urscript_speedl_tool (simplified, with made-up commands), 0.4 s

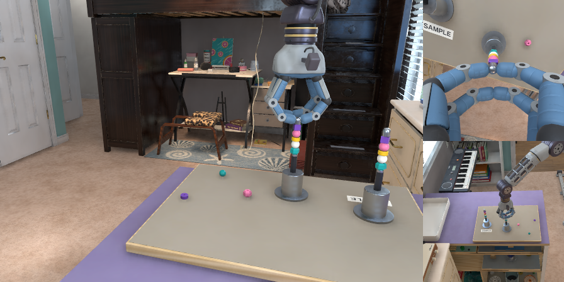R 164 166 651, 0 100 -1, -100 0 -7, 8, tips 18 -12 130, 18 11 130, -18 6 130, -18 -6 129. Base. Camera 334, 0 30 95, 100 0 0

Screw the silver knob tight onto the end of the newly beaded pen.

speedl(in_tool([0.010, -0.032, -0.001, -0.01, -0.01, 1.97]), a=5)
rq_move(255)
set_thumb([0.000, 0.000, 0.000])
set_index([0.000, 0.000, 0.000])
set_middle([0.000, 0.000, 0.000])
set_ring([0.000, 0.000, 0.000])
set_base([0.000, 0.000, 0.000])
